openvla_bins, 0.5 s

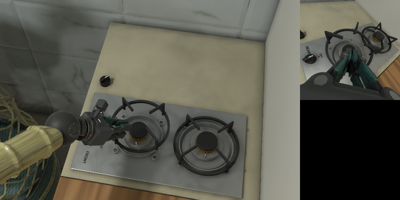R -83 85 1201, 57 6 82, 58 68 -46, 5. Camera 1156, 0 -56 -83

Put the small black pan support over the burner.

125 139 141 128 128 130 0
